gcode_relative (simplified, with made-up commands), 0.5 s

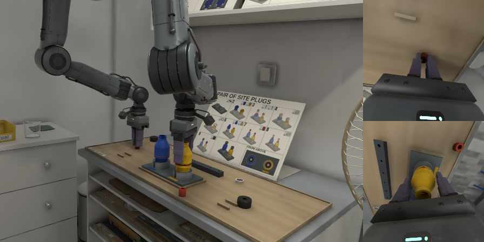R 268 -112 91, 1 0 -100, -92 -38 -1, 63. L 344 252 35, 0 0 -100, -1 100 0, 17. Base. Camera -390 -792 398, 67 71 -20, 73 -68 6

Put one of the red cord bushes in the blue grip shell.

T1 G91 G1 X0.8 Y-0.3 Z0.0 A-0.3 B0.1 C61.7 S63.2
T2 G91 G1 X0.0 Y0.0 Z0.0 A0.0 B0.0 C0.0 S0.0
